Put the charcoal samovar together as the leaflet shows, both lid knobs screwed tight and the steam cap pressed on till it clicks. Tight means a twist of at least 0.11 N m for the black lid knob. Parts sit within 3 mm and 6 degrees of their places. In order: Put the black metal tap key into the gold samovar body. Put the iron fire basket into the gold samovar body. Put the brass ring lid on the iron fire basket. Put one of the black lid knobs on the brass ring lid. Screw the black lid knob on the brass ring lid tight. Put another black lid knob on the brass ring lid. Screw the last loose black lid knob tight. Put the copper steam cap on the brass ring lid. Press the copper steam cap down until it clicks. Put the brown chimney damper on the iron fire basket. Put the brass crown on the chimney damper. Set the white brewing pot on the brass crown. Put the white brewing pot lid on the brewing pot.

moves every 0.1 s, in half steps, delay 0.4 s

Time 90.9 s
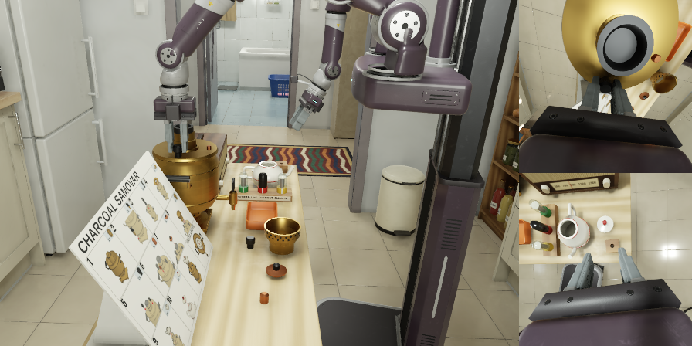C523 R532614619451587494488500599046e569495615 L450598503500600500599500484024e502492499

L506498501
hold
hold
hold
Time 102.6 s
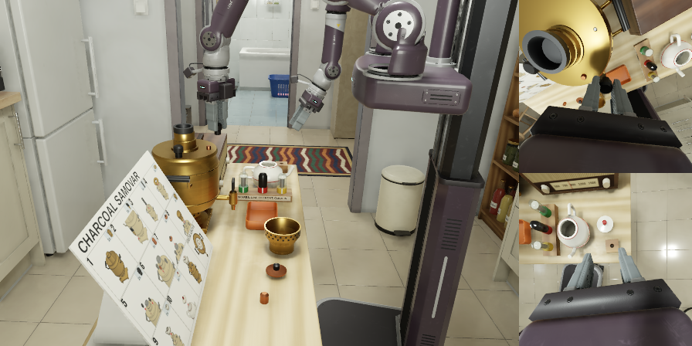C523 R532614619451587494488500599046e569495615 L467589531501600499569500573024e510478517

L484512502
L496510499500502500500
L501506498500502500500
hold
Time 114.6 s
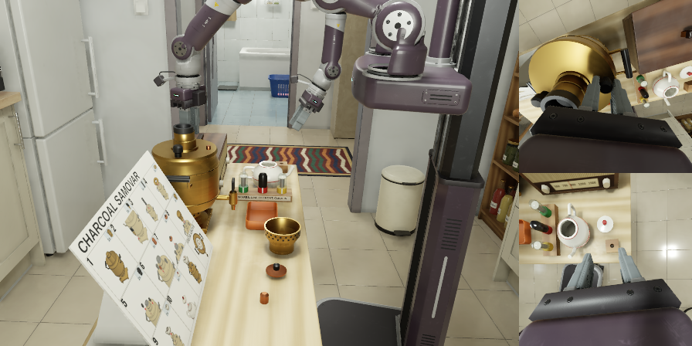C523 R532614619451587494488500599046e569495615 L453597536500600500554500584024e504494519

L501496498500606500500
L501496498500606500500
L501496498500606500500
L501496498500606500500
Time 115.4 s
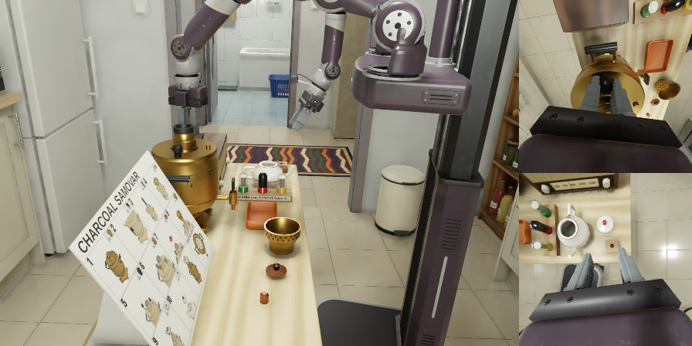C523 R532614619451587494488500599046e569495615 L453597536500600500585500448024e504494518

L501496498500606500500
L501496498500606500500
L502496500500606500500
L504498499498606500500
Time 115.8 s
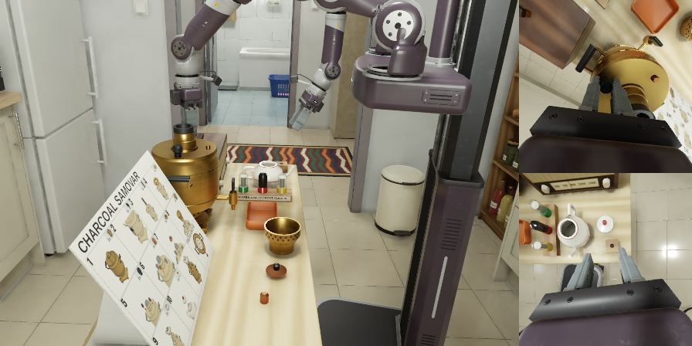C523 R532614619451587494488500599046e569495615 L453597536500600500524500403024e504494518

L504498499498606500500
L501496498500606500500
L501496498500606500500
L501496498499606502500
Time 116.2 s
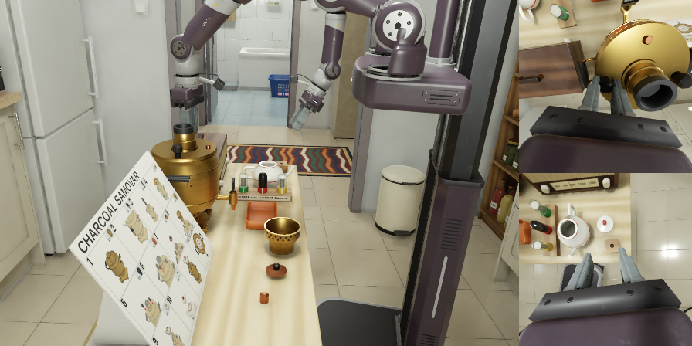C523 R532614619451587494488500599046e569495615 L452597536500600501449501414024e504494518

L502496500499606502500
L502496500500608500500
L504496499500606500500
L501496498500606500500
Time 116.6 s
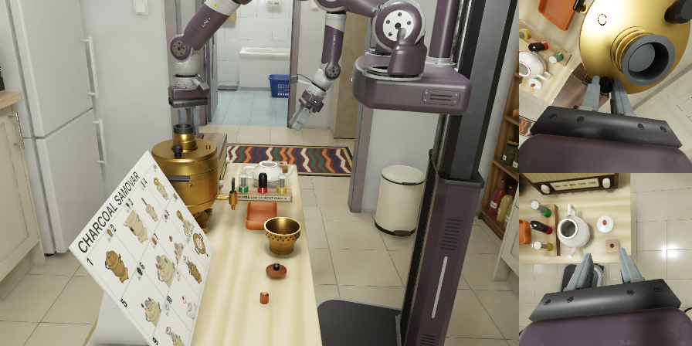C523 R532614619451587494488500599046e569495615 L453597536500600501403501474024e504494518

L501498498500606500500
L501498498500606502500
L504500499500606502500
L504500499500606500500
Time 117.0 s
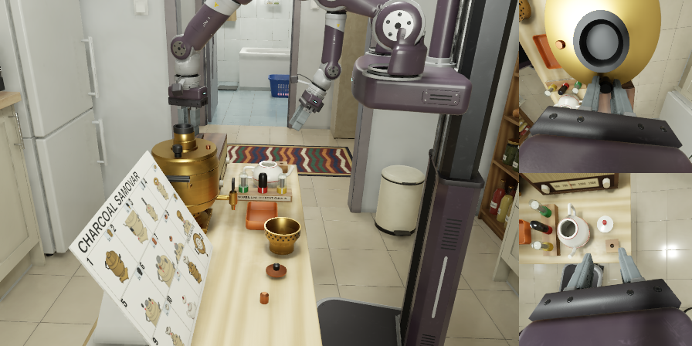C523 R532614619451587494488500599046e569495615 L453597536500600500413500550024e504494518

L502500500500600500500
L502498500500562500500
L502498500500524500500
hold
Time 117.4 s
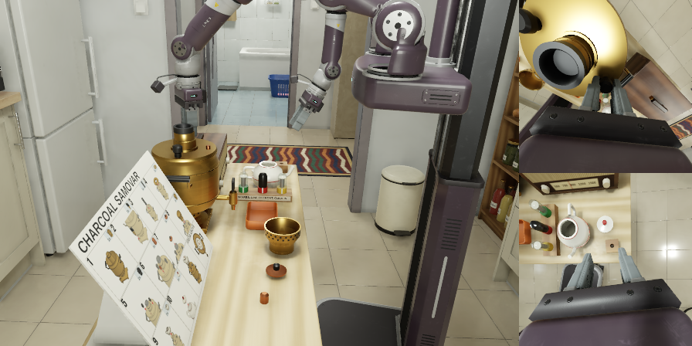C523 R532614619451587494488500599046e569495615 L453598536500600500474500596024e504495519

hold
L501498498500500500510
hold
hold
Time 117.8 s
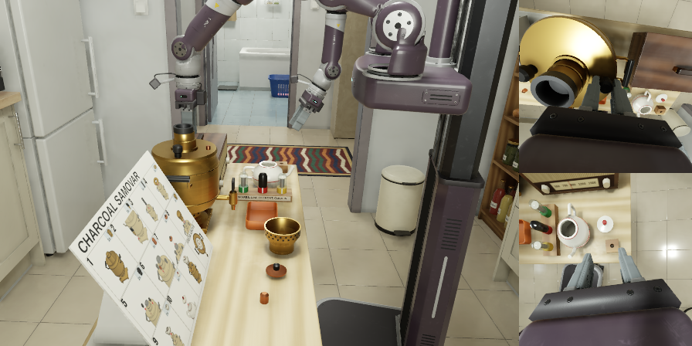C523 R532614619451587494488500599046e569495615 L453598536500600500511500599024e504495519

hold
L502498500500492500500
L502498500500454500500
L502498500500412500500
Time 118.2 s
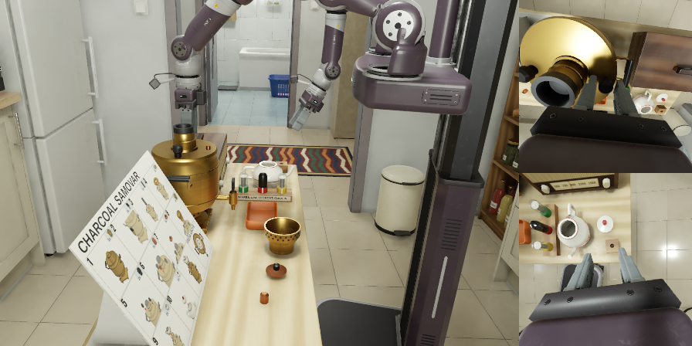C523 R532614619451587494488500599046e569495615 L453598536500600500511500599034e504495518

L501498498500390500500
L501498498500386500500
L504498499500386500500
L504498499500386500500
L502500500500388500500
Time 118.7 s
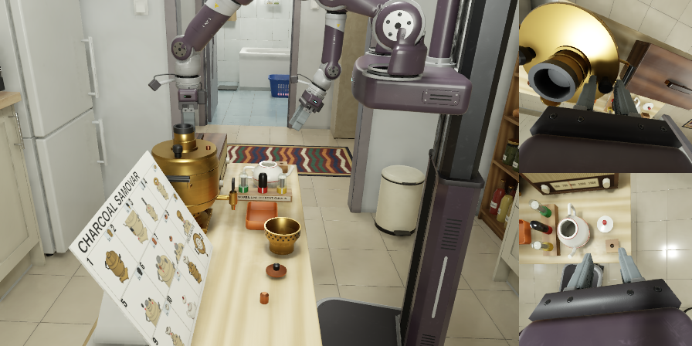C523 R532614619451587494488500599046e569495615 L453598536500600500469500595034e504495518

L501500498500386500500
L503500497500386498500
L501498498500386500500
L502498500500388500500
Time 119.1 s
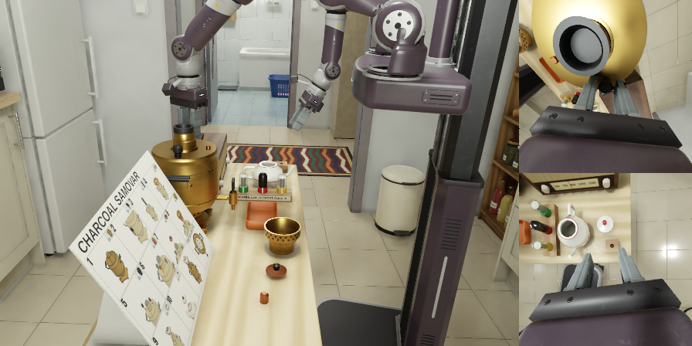C523 R532614619451587494488500599046e569495615 L453597536500600500409500540034e504495518

L502498500500386500500
L502498500500384500500
L502498500500386500500
L502498500500386500500
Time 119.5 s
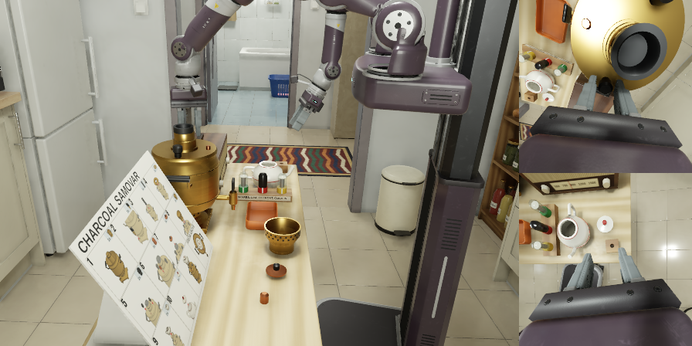C523 R532614619451587494488500599046e569495615 L453598536500600500409500460034e504495518

L501498498500386500500
Re500500500 L501498498500386500500e494496501
L501498498500388500500
L502498500500386500500
